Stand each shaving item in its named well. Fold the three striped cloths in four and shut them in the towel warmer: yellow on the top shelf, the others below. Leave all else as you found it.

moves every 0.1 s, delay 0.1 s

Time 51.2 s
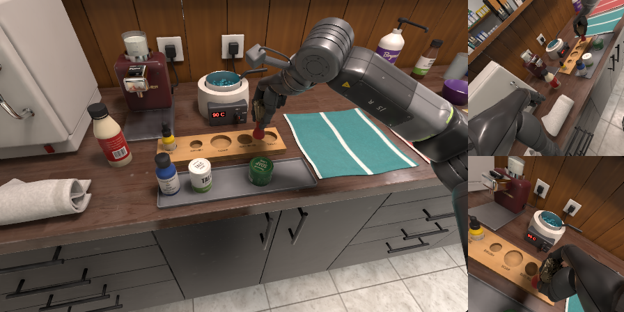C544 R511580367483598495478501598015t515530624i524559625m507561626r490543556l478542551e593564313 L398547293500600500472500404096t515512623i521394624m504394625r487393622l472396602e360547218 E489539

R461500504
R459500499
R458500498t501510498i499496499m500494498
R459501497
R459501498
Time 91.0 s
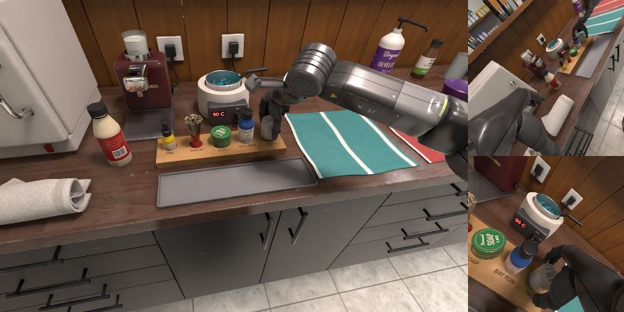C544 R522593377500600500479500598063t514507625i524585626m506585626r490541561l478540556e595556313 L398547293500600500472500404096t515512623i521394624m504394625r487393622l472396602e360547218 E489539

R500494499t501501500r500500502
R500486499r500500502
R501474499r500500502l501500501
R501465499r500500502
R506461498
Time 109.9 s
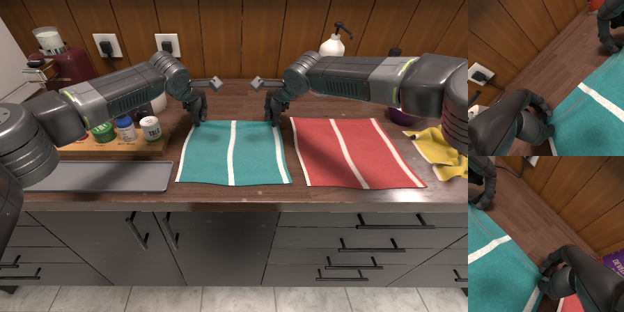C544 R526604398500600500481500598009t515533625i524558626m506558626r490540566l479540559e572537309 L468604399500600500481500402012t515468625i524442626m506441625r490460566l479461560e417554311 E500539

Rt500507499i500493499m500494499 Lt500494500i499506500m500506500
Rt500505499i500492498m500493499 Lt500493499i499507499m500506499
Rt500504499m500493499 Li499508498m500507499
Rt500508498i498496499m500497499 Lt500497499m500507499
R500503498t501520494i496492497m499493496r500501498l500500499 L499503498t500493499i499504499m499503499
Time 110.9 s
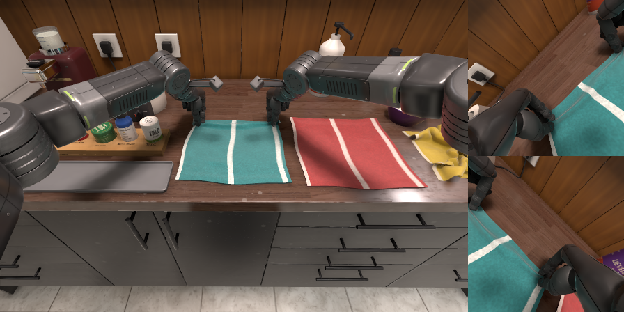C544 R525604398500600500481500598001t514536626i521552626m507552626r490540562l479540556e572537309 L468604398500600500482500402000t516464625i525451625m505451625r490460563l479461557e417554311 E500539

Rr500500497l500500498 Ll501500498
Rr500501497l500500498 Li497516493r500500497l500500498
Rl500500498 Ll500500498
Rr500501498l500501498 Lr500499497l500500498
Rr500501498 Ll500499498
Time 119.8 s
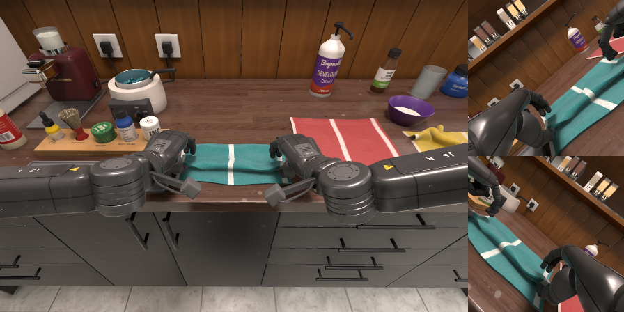C544 R523599348490589545477454586029t515525624i524569625m506569625r490540566l479539559e605536291 L467599351510589545479546414029t515475624i524431625m506431625r490460566l478461560e380558288 E500539

R499490509484492495500e496480495 L502490506484508505500e506473505
R498491509484492495500e494484498 L502491507484508505500
R497493509485491494500e490486502 L503493508485508507500
R497495508486491493500e484486506 L504496508485508507500
R496497508486491492500e482489509 L503498508485509508500
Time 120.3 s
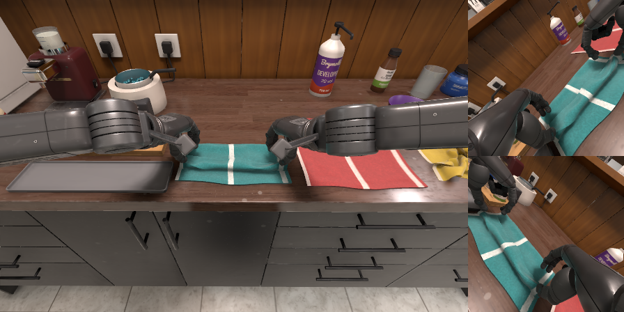C544 R522595352494598518462481591029t515525624i524569625m506569625r490540566l479539559e602526289 L468595354505598518464519409029t515475624i524431625m506431625r490460566l478461560e383546291 E500539

R496497508486491491500e483497512 L503497508486509508500
R496497508486491491500 L503496507486509508500
R496498508486490492500 L504497507486509508500
R496498508486490492500 L504497508486509508500
R496498507487491492500 L504498507487509507500
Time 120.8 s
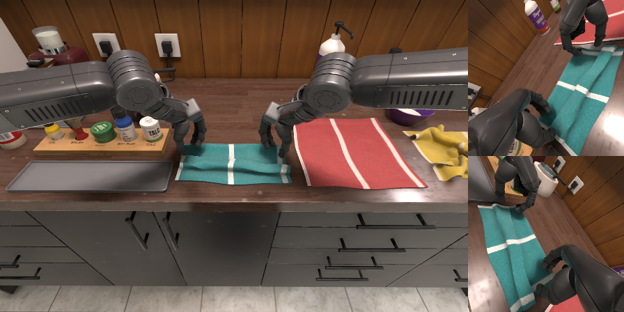C544 R521594356508599493447510584029t515525624i524569625m506569625r490540566l479539559e593524295 L469594357492599493449490414029t515475624i524431625m506431625r490460566l478461560e393540297 E500539

R496499506488492493500 L504498506488508506500
R496499505490493494500 L503498504490507505500
R498498503493495496500 L502498503493505504500
R499498501495497497500 L502499502495503503500
L501499500498502502500
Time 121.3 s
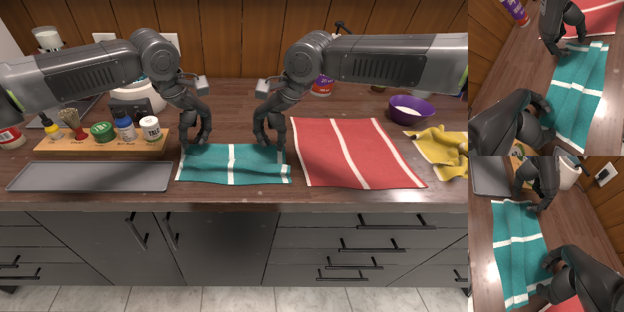C544 R519594358521595476439532573029t515525624i524569625m506569625r490540566l479539559e583527302 L470593359480595475441468426029t515475624i524431625m506431625r490460566l478461560e404540303 E500539

R499499499499499499500
hold
hold
hold
hold
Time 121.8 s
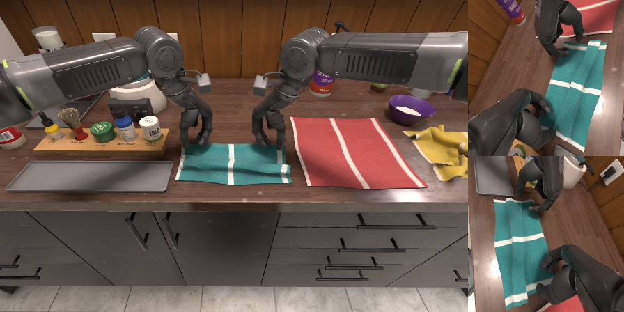C544 R519593358523594474438535571029t515525624i524569625m506569625r490540566l479539559e581528303 L470593360478594474440466428029t515475624i524431625m506431625r490460566l478461560e406540304 E500539

R501502499 L500502499
R501504498 L500504498500499500500
R500508497 L500508497
R500509496e499501501 L500509496
R500510494 L499510494
R501509492 L499509492
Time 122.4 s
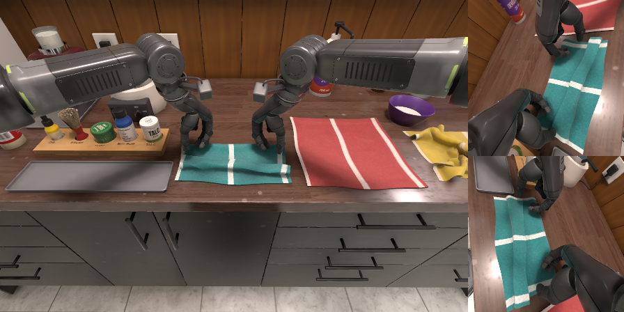C544 R519597358523594474438535571029t515525624i524569625m506569625r490540566l479539559e582528303 L470597359478594473441466427029t515475624i524431625m506431625r490460566l478461560e405541304 E500539

R500508489 L500507489e496499498
R501504486 L501504486
R501501485 L501501485
R501500484 L500500484
R500501485 L500500485
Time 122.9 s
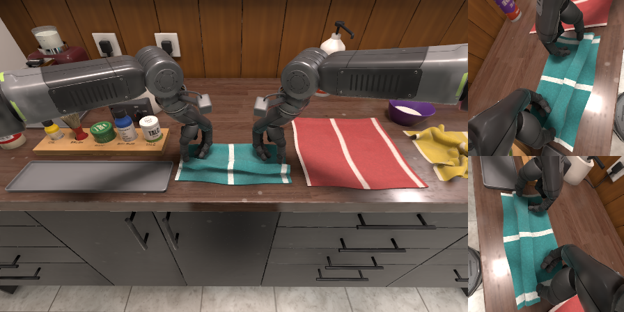C544 R520600352523594474438534571029t515525624i524569625m506569625r490540566l479539559e584528301 L470600354478594474441466427029t515475624i524431625m506431625r490460566l478461560e402541303 E500539

R500500485 L500500485
R500499485 L500499485
R500499484 L501499484
R500499484e504494495 L501499484
R501499485e504494495 L500499484
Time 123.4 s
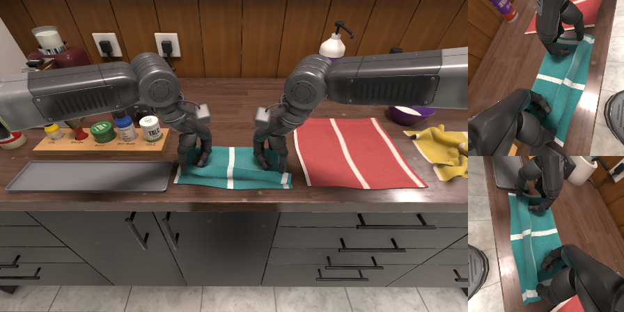C544 R519600345523594474438534571029t515525624i524569625m506569625r490540566l479539559e588526299 L470600346478594474441466427029t515475624i524431625m506431625r490460566l478461560e399541301 E500539

R500499485e504496496 L500499484
R500500484500500500500e504496496 L500499484
R500498484 L501499485
R501496486 L500497486
R501493488 L500493488
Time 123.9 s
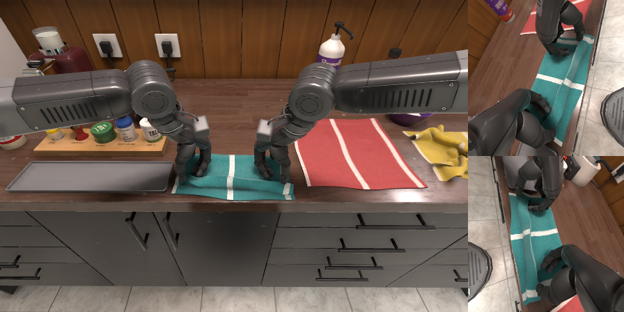C544 R520601338523594474438534571029t515525624i524569625m506569625r490540566l479539559e590524297 L470601339479594474441466427029t515475624i524431625m506431625r490460566l478461560e396540299 E500539

R501489491 L500488490
R501486492 L500486492
R501486493 L499486493
R501488493 L499488493
R500490494 L500490494
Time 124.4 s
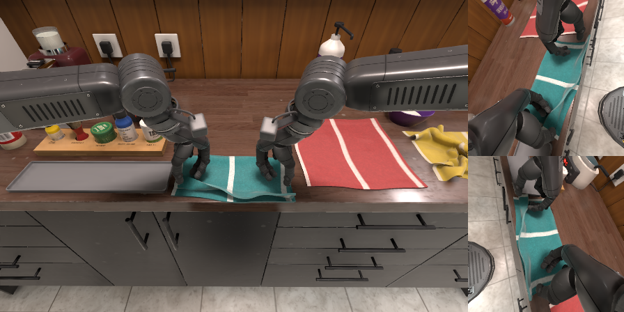C544 R520596333522594474438534571029t515525624i524569625m506569625r490540566l479539559e592521294 L470596335479594474441466427029t515475624i524431625m506431625r490460566l478461560e394538297 E500539

R500492496 L500492496
R500494497 L500494497
hold
hold
hold
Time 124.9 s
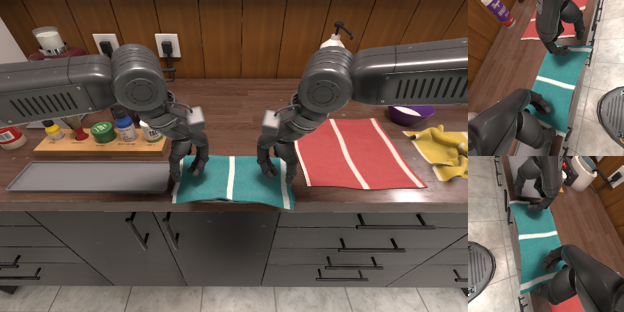C544 R520593332522594474438534571029t515525624i524569625m506569625r490540566l479539559e593520293 L470592333478594473441466427029t515475624i524431625m506431625r490460566l478461560e394537297 E500539

R506496500501500501500 L503497500501502499500t500497500i500501500m500501500
R513493502502501502500 L506495501502504498500t501489497i500505499m500505498r500499498l501500498e502496500
R520490503503502502500 L510494501503507497500t500496500i500502500m500502500r500500499l501500500
R524488504504502502500e520500484 L512493502504509496500t500502501r500500501
R528486506505502503500e523502481 L514492503504511494500r500500501l500500501
R530485507505502504500e525505479 L514491503505512494500
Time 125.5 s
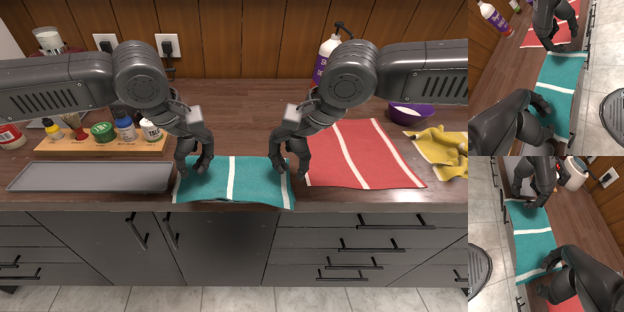C544 R527589334519595477439530573029t515525624i524569625m506569625r490540566l479539559e600521288 L474591334480596479433471432022t515470624i524433625m506433625r490460566l479461559e394536297 E500539

R532484507504502504500e526508478 L515491503505513494500t500502500
R532484506504502504500e524509478 L516491503505513494500
R532484507505503503500 L516491503505512494500
R532484507505503503500 L517492503505513494500
R531483507505502503500 L522495504504513494500
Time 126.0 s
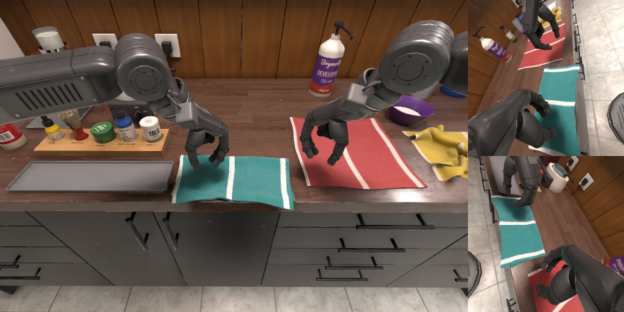C544 R543582338512598485440519578029t515525624i524569625m506569625r490540566l479539559e612524277 L482587337487599491417484446026t515474625i524433625m506433625r490460566l479461560e395538298 E500539

R531484507505502504500 L529499504502514495500
R531484508505503504500 L534501504501514496500
R532485509505503504500e512508483 L537502503501515497500
R530485510505503503500 L537503503501515497500
R529485511505503503500 L538503503501515497500e534507515
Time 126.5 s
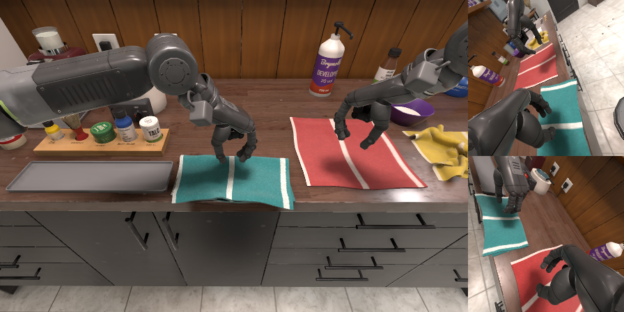C544 R559575343504600493443508582029t515525624i524569625m506569625r490540566l479539559e621530267 L497586340493600497406493468026t515474625i524433625m506433625r490460566l479461560e405542305 E500539

R529485512505503503500 L537503504501514497500
R530485512506503503500 L537504504501514496500
R530485512506503503500 L536507503501514496500
R528485512505503503500 L533510503501513497500
R524487511504503502500 L521517502501509498500
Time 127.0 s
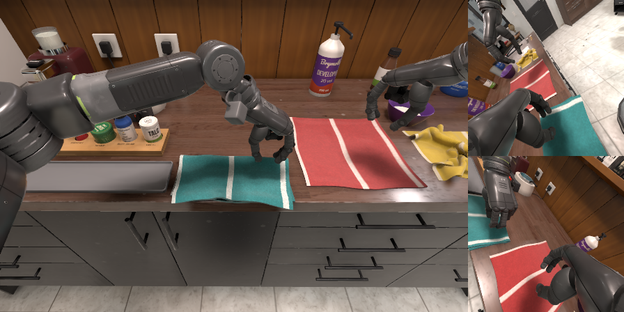C544 R574568349498600503447497585029t515525624i524569625m506569625r490540566l479539559e624534261 L516589342498600499400498493026t515474625i524433625m506433625r490460566l479461560e422548312 E500539

R520489508504502502500 L508522501e509512502
R514491505503502501500 L500521499
R509493503502501501500 L499514498
R504496501
L499501500
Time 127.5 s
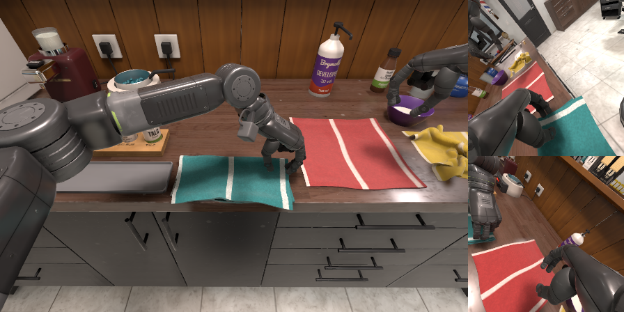C544 R584563354495600508451490586029t515525624i524569625m506569625r490540566l479539559e625536260 L522599343500600500400500501026t515474625i524433625m506433625r490460566l479461560e428554313 E500539

hold
L499499499
R498499499
hold
R499499499
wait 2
R498498499 L498499499
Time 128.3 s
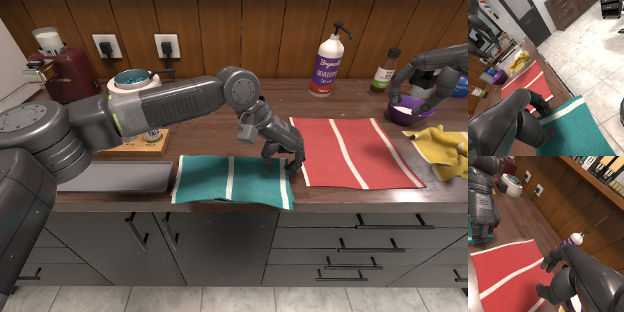C544 R584563354495600508450490586029t515525624i524569625m506569625r490540566l479539559e625536260 L522599343500600500400500501026t515474625i524433625m506433625r490460566l479461560e428554313 E500539

hold
hold
hold
L499504497
L499509495
L499508495
